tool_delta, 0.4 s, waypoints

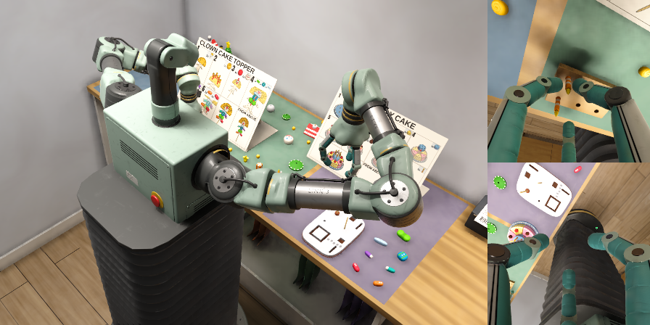R 293 846 912, 0 100 0, -66 0 -75, 53, tips 0 -35 147, 30 17 147, -30 18 146. L -157 1196 1449, 0 100 0, 99 0 17, 48, tips 0 14 148, 15 -8 148, -56 -33 147. Base. Camera 2018, 3 68 73, 100 -4 0

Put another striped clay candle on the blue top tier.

R500500500500500500499t500500500i500500500m500500500 L500500500500500500493t500494498i496502500m500500500 B500500500
